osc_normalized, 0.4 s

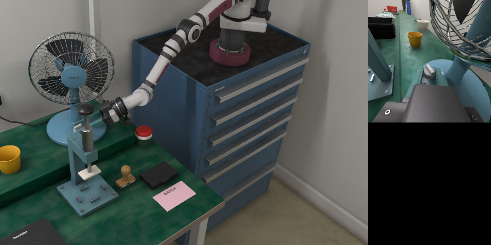R 473 -520 873, 35 -84 -41, -92 -39 1, 30. Camera 1595 -179 1788, -80 1 -60, -5 99 9

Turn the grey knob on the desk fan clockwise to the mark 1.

[0.007, 0.002, -0.001, -0.003, -0.006, -0.023, -0.09]
